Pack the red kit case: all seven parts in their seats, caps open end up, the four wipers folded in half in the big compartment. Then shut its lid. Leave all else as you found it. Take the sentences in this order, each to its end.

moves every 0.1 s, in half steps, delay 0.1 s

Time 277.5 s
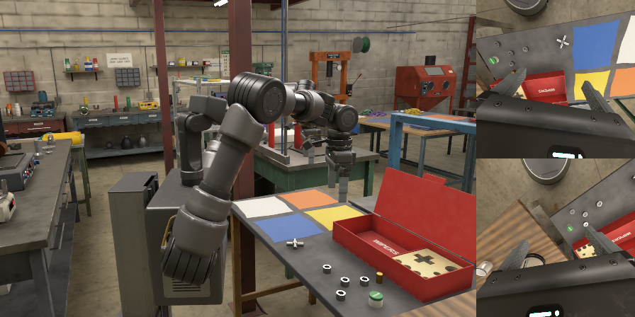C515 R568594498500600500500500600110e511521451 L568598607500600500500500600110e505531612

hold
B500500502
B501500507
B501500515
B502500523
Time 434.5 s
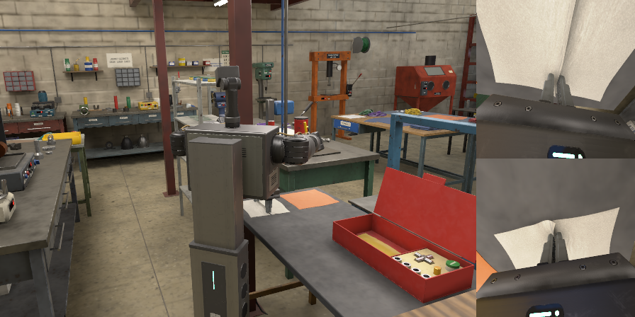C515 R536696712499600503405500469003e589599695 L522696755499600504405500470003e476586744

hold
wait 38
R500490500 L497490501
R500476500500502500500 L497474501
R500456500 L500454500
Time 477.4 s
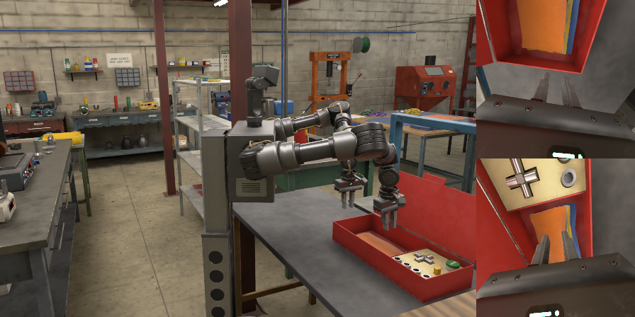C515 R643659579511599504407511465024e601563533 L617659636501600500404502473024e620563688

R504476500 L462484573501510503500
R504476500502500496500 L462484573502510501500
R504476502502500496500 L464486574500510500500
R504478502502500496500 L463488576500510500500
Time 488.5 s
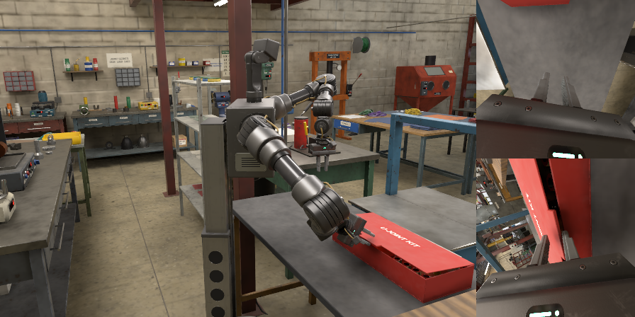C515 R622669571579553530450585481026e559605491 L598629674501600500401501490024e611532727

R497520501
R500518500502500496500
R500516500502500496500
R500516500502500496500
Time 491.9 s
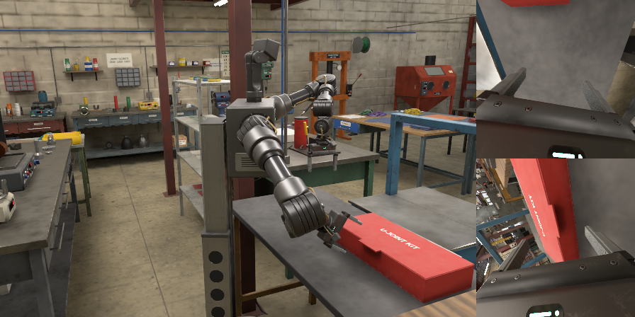C515 R602660562578555529449584481110e542601482 L598629674501600500401501489110e611532727

hold
hold
hold
hold
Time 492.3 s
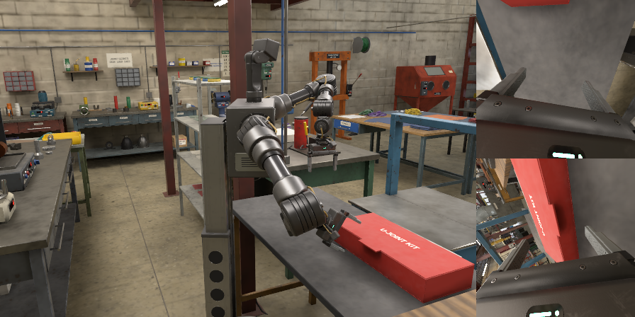C515 R601659562578556529448583480110e542601481 L598629674501600500401501489110e611532727

hold
hold
hold
hold
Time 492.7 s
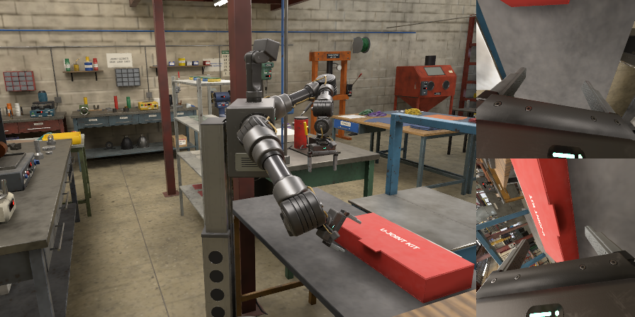C515 R601659562578556529448583480110e542601481 L598629674501600500401501489110e611532727

hold
hold
hold
hold
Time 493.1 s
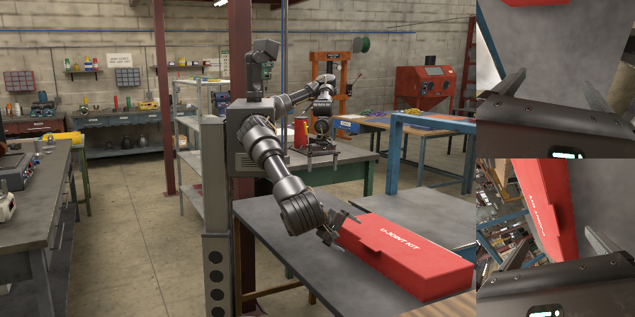C515 R601659562578556529448583480110e542601481 L598629674501600500401501489110e611532727

done
